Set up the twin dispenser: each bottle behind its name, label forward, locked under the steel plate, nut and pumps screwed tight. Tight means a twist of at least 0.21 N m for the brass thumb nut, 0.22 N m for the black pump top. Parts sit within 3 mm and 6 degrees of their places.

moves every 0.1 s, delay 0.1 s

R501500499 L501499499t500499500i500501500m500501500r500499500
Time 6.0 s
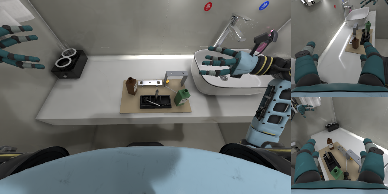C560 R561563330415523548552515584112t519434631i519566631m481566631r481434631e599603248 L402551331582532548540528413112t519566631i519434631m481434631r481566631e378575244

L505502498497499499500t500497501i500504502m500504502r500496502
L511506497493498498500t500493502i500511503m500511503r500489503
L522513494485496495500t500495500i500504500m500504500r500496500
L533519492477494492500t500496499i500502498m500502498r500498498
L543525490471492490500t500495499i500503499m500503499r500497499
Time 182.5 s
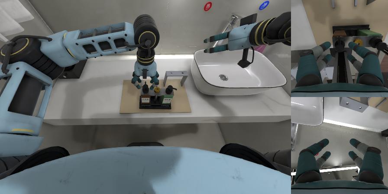C560 R570557346475564572405500468050t519467631i519532631m481533631r481468631e626546248 L500590321500600500597500524041t519529631i519472631m481472631r481529631e425543305

L500499499501432500500
L500500499501432500500
L499500499501432500500
L499499499500432500500
L499499499500432500500
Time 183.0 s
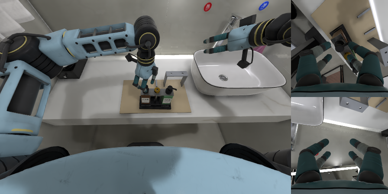C560 R570558346475564572405500468050t519467631i519532631m481533631r481468631e626546248 L500590321500600500537500593041t519529631i519472631m481472631r481529631e425542304

L499499499500432500500
L499499499500432500500
L499499499500432500500
L499500499500432500500e500494499
L499500499501432500500
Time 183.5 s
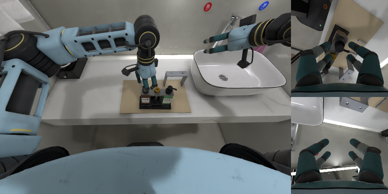C560 R570558346475564572405500468050t519467631i519532631m481533631r481468631e626546248 L500590321500600500438500579041t519529631i519472631m481472631r481529631e425540304

L499499499501432500500
L500501499500436499500
L500513499500456499500
L499525499500478500500t500495500i500504500m500505500r500495500
L498527499
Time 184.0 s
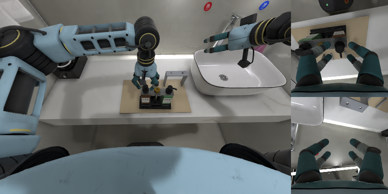C560 R570557346475564572405500468050t519467631i519532631m481533631r481468631e626546248 L500594321500600500401500510039t519527631i519472631m481473631r481528631e425539304

L499521499500499500500t500495500i500504500
L499513499t500496500i500504500m500504500r500496500
L499507498t500495500i500504500m500504500r500496500
L499503498t500495500i500504500m500504500r500496500
L499501499t500495500i500504500m500504500r500496500
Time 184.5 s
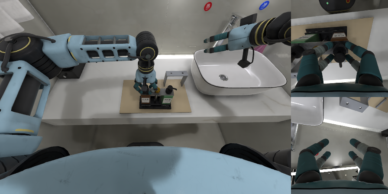C560 R570557346475564572405500468050t519467631i519532631m481533631r481468631e626546248 L500600321500600500400500509025t519519631i519478631m481479631r481521631e425542304

Lt500495500i500504500m500504500r500496500
Lt500495500i500504500m500504500r500496500
Lt500495500i500504500m500504500r500496500
Lt500495500i500504500m500504500r500496500
Lt500501500i500504500m500504500r500496500
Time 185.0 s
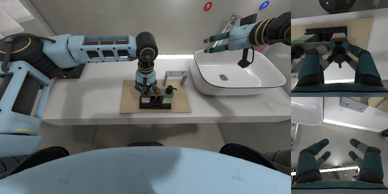C560 R570557346475564572405500468050t519467631i519532631m481533631r481468631e626546248 L500600321500600500400500509012t519513631i519484631m481484631r481516631e425542305

L499499499500504500500t500501500i500504500m500499500r500496500
L499500499500523500500i500504500r500501500
L499501499500545500500t500496499i500502500m500505499r500497499
L499501499500561500500t500492497i500508496m500512496r500490496
L499500499500567500500t500489495i500514493m500517493r500483493
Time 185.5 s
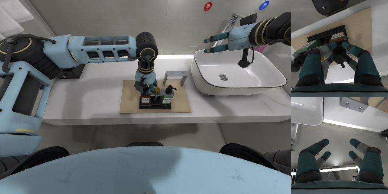C560 R570557346475564572405500468050t519467631i519532631m481533631r481468631e626546248 L500600321500600500414500551008t519511631i519487631m481486631r481515631e425543305

L499500499500568500500
L500499499500568500500t499491496i500513494m500515493r500484493
L500499499500568500500t499492497
L499499499500568500500m500514494
L499499499500568500500
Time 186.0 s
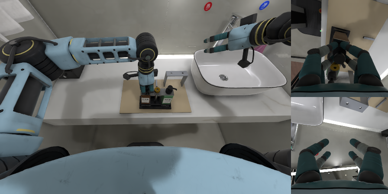C560 R570557346475564572405500468050t519467631i519532631m481533631r481468631e626546248 L500601321500600500501500600004t519509630i519489630m481488630r481513630e425544305

L499499499500568500500
L499499499500568500500
L499499499500568500500
L499499499500568500500
L499499498500568500500
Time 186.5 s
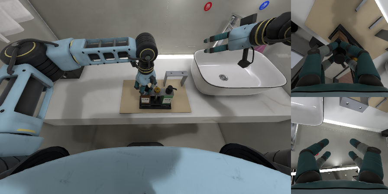C560 R570557346475564572405500468050t519467631i519532631m481533631r481468631e626546248 L500601321500600500587500550004t519509630i519489630m481488630r481513630e425545305

L499499498500568500500
L499499499500568500500e500499500
L499499499500569500500
L499499499500568500500
L499499499500568500500
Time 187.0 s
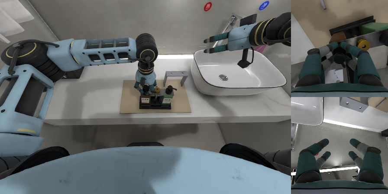C560 R570558346475564572405500468050t519467631i519532631m481533631r481468631e626546248 L500601321500600500581500441004t519509630i519489630m481488630r481513630e425546305

L499499499500568500500
L499499499500568500500
L499499499500568500500
L499499499500568500500
L499499499499568500500
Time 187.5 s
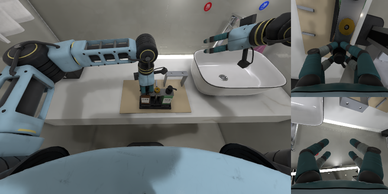C560 R570558346475564572405500468050t519467631i519532631m481533631r481468631e626546248 L500601321500600500500500400004t519509630i519489630m481488630r481513630e425546305

L499499499499568500500
L499499499499569500500
L499499499500569499500
L499499499500564499500
L500499499500545500500
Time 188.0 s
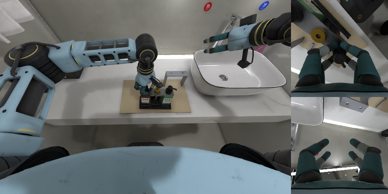C560 R570558346475564572405500468050t519467631i519532631m481533631r481468631e626546248 L500601321500600500414500450004t519509630i519489630m481488630r481513630e425547305

hold
L500499499500507500500
Lt499495498i500508497m500509496r500490496
L499499499
Lt499496498
Lt499501500i500502499m500504499r500496498
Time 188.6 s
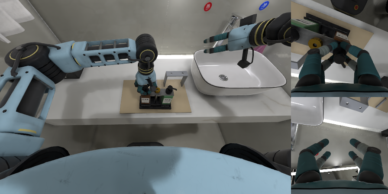C560 R570558346475564572405500468050t519467631i519532631m481533631r481468631e626546248 L500601321500600500405500468005t519509630i519489630m481488630r481513630e425547305

Lt499511501i500491501m500493501r500507500
Lt499518501i500484501m500485501r500514501
Lt499517501i500483501m500484501r500514501
Lt500510500i500489500m500489500
Lt500503500i500496500m500495500
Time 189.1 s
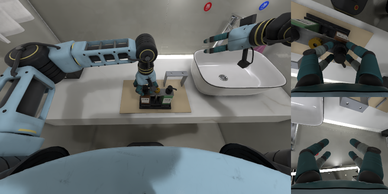C560 R570558346475564572405500468050t519467631i519532631m481533631r481468631e626546248 L500601321500600500405500468040t518528631i519472631m481473631r481527631e425547305

Lr500502500
L499497499
L499485499
L499473499500496500500
L499470499500477500500
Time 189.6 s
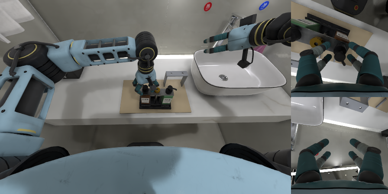C560 R570558346475564572405500468050t519467631i519532631m481533631r481468631e626546248 L500596321500600500406500465041t518529631i519472631m481471631r481529631e425545305

L499476499500456500500
L499486499500441500500e501487499
L499493499500436500500e500490499
L499498499500435500500
L499499499500434500500
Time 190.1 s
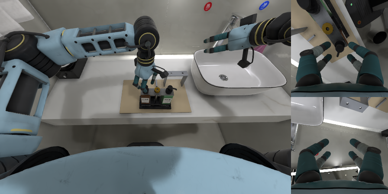C560 R570558346475564572405500468050t519467631i519532631m481533631r481468631e626546248 L500590321500600500460500408041t518529631i519472631m481471631r481529631e425540304

L499499499501434500500
L499499499501434500500
L499500499500435500500
L499500499500435500500
L499500499500434500500
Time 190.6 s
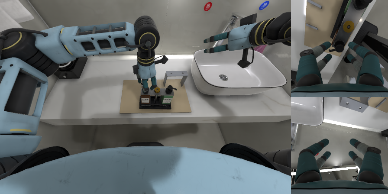C560 R570558346475564572405500468050t519467631i519532631m481533631r481468631e626546248 L500590321500600500556500417041t518529631i519472631m481471631r481529631e425539304

L499499499501434500500
L499499499501434500500e501493499
L499499499501434500500
L499499499500434500500
L499499498500435500500
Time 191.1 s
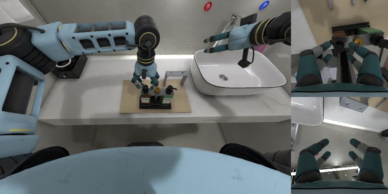C560 R570557346475564572405500468050t519467631i519532631m481533631r481468631e626546248 L500590321500600500600500505041t518529631i519472631m481471631r481529631e425536304

L499499499500435500500
L499499499501435500500
L499500499501434500500e500490498
L499502499500438500500
L499513499500457500500
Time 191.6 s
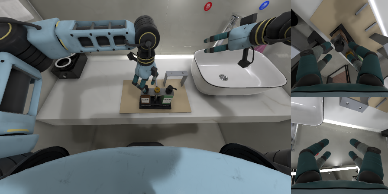C560 R570557346475564572405500468050t519467631i519532631m481533631r481468631e626546248 L500591321500600500543500590041t518529631i519472631m481471631r481529631e425533303

L499525499500478500500t500495500i500505500m500505500r500494500
L499527499
L499521499t500495500i500505500m500505500r500494500
L499513499t500499500i500501500m500501500r500498500
L499507498t500496499i500506499m500507498r500493498
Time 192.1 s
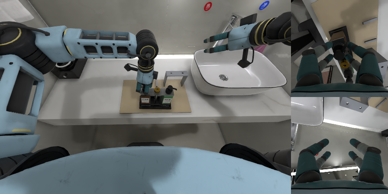C560 R570557346475564572405500468050t519467631i519532631m481533631r481468631e626546248 L500600321500600500533500595031t518523631i519477631m481476631r481523631e426536304

L499503499t500495500i500504500m500505500r500495500
Li500504500r500495500
Lt500496501i500504501m500503501r500496501
Lt500495500i500504500m500504500r500495500
Lt500495500i500504500m500505500r500495500
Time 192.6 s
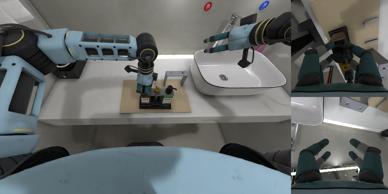C560 R570557346475564572405500468050t519467631i519532631m481533631r481468631e626546248 L500601321500600500533500594018t518517631i519483631m481482631r481516631e426537304

Lt500494500i500505500m500505500r500495500
Lt500499500i500505500m500505500r500497500
Lt500497498i500504498m500504498r500495498
Lt500494497i500510496m500510496r500489495
Lt500489495i500515493m500515493r500484492
Lr500484493
L499499498500504500500i500515494m500514494
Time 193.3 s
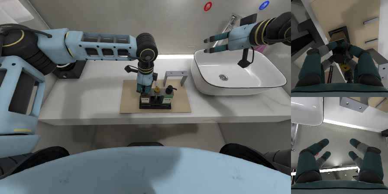C560 R570557346475564572405500468050t519467631i519532631m481533631r481468631e626546248 L500601321500600500533500594008t519511630i519487630m481488630r481511630e426537304

L499499498500524500500
L499500499500546500500
L499500499500562500500
L499500499500567500500
L499500499500569500500
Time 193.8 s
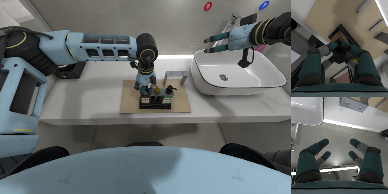C560 R570557346475564572405500468050t519467631i519532631m481533631r481468631e626546248 L500601321499600500584500555008t519511630i519487630m481489630r481511630e426539304

L499500499500569500500
L499500499500569499500
L499500499499569499500
L499499499500569500500
L499499499500570500500e500500500
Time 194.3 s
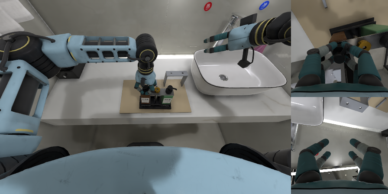C560 R570557346475564572405500468050t519467631i519532631m481533631r481468631e626546248 L500601321500600500589500454007t519511630i519487630m481489630r481511630e425541304

L500500499500570500500
L500500499500569500500
L499499499500569500500
L499499499500565500500
L499499499500546500500
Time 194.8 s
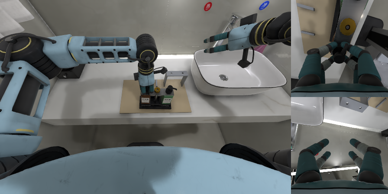C560 R570557346475564572405500468050t519467631i519532631m481533631r481468631e626546248 L500601321500600500495500400007t519511629i519487630m481489630r481510630e425542304

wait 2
L500499499
hold
Lt499494498i500511495m500509496r500489495
Lt500498500i500504499m500503499r500496499
Lt500501500i500499500m500499500r500501500
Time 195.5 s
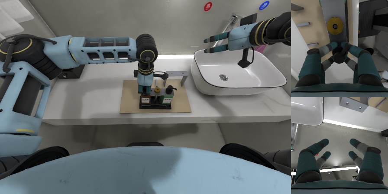C560 R570557346475564572405500468050t519467631i519532631m481533631r481468631e626546248 L500601321500600500484500401010t519512630i519486631m481488630r481512631e425542305

Lt500503500i500497500m500497500r500503500
Lt500505500i500496500m500495500r500504500
Lt499516500i500485500m500484500r500517500
Lt499518500i500484500m500482500r500519500
L499500499t499511500i500491500m500488500
Lt500503501m500496501r500504500
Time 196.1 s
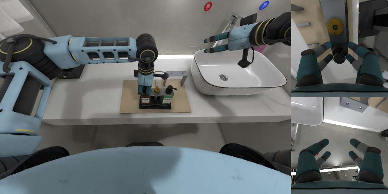C560 R570557346475564572405500468050t519467631i519532631m481533631r481468631e626546248 L500601321500600500484500401043t519530630i519471631m481471631r481530631e425542305

Lt500499501
Lm500501500r500498500
Lm500501500
L499497499
L499487499
L499476499
L499471499
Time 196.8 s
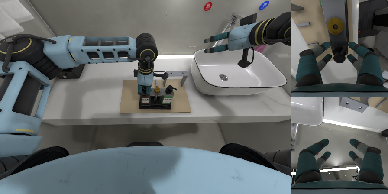C560 R570557346475564572405500468050t519467631i519532631m481533631r481468631e626546248 L500599321500600500484500401042t519529631i519471631m481471631r481529631e425541304

L499474499500497500500
L499483499500479500500
L499492499499459500500
L499498499500444500500
L499500499500439500500e501493499
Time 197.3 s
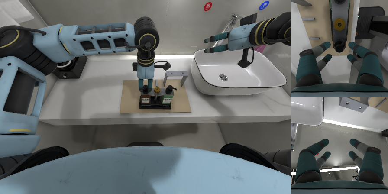C560 R570557346475564572405500468050t519467631i519532631m481533631r481468631e626546248 L500591321500600500523500403042t519529631i519471631m481471631r481529631e425537304

L499500498500438500500
L499499498500438500500
L499499499501438500500
L499499499501438500500
L499499499501438500500
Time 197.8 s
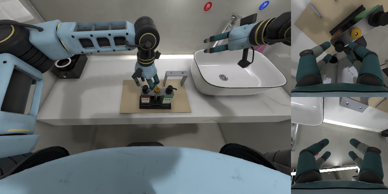C560 R570557346475564572405500468050t519467631i519532631m481533631r481468631e626546248 L500591321500600500589500454042t519529631i519471631m481471631r481529631e425534303

L499499499500437500500e501491498
L499499499500437500500
L499500499500438500500
L499499498501438500500
L499502499501441500500
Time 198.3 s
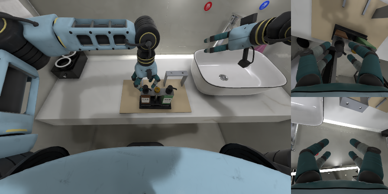C560 R570557346475564572405500468050t519467631i519532631m481533631r481468631e626546248 L500590321500600500588500547042t519529631i519471631m481471631r481529631e426531303

L499513499500459500500
L499525499500479500500t500495500i500505500m500505500r500495500
L499527499
L499521499t500495500i500505500m500505500r500495500
L499513498t500496500i500505500m500504500r500495500
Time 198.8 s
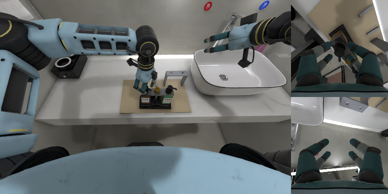C560 R570557346476564572405500468050t519467631i519532631m481533631r481468631e626546248 L500598321499600500558500582033t519524631i519475631m481475631r481525631e426533303

L499507498t500497499i500504499m500504499r500496499
L499503499t500493498i500509498m500510497r500491498
Lt500495500i500504500m500505500r500496500
Lt500497501i500503501r500497501
Lt500498501i500502501m500502501r500498501
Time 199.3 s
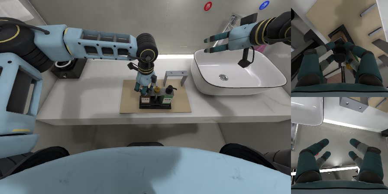C560 R570557346475564572405500468050t519467631i519532631m481533631r481468631e626546248 L500601321500600500558500581018t519517631i519482630m481483630r481518630e426534303

Lt500496501i500503501m500503501r500497501
Lt500495500i500504500m500504500r500496500
Lt500495500i500505500m500504500r500495500
L499500499500504500500t500500499i500501500m500499500r500495500
L499500499500524500500t500496499i500504499m500504499r500497499
